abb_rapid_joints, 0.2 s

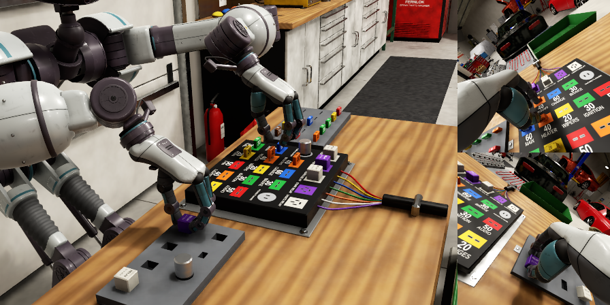R joints 126 65 -84 116 -116 69 -131, 760 -277 45, 3 0 -100, 99 11 3, 23, tips 21 37 153, 34 80 155, 9 80 154. L joints 135 38 -88 112 59 -89 82, 776 56 96, 5 1 -100, -99 -13 -6, 20, tips 21 -38 153, 34 -78 155, 9 -78 154. Torso joints 270. Base. Camera 1289 -915 525, -51 76 -39, 84 54 -4
T_ROB_R: MoveAbsJ [126.3,64.8,-83.7,115.7,-115.8,68.7,-131.2], vmax, fine, tool0;
T_ROB_R: g_MoveTo 22.7;
T_ROB_R: Set_thumb [21.4,36.7,153.1];
T_ROB_R: Set_index [33.9,79.9,154.5];
T_ROB_R: Set_middle [9.4,79.7,154.3];
T_ROB_L: MoveAbsJ [134.5,37.6,-87.7,112.1,58.7,-88.6,81.6], vmax, fine, tool0;
T_ROB_L: g_MoveTo 19.5;
T_ROB_L: Set_thumb [21.1,-38.3,153.2];
T_ROB_L: Set_index [33.9,-78.3,154.6];
T_ROB_L: Set_middle [9.2,-78.2,154.2];
Set_torso [269.8];
Set_base [0.0,0.0,0.0];

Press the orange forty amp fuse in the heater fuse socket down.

T_ROB_R: MoveAbsJ [126.3,64.8,-83.8,115.7,-115.8,68.6,-131.2], vmax, fine, tool0;
T_ROB_R: g_MoveTo 8.0;
T_ROB_R: Set_thumb [23.1,53.2,148.8];
T_ROB_R: Set_index [32.9,73.1,152.9];
T_ROB_R: Set_middle [8.9,71.7,151.4];
T_ROB_L: MoveAbsJ [133.6,37.4,-87.9,111.4,57.6,-87.8,81.3], vmax, fine, tool0;
T_ROB_L: g_MoveTo 20.1;
T_ROB_L: Set_index [33.8,-77.9,153.9];
T_ROB_L: Set_middle [9.1,-79.1,154.5];
Set_base [0.0,0.1,0.0];
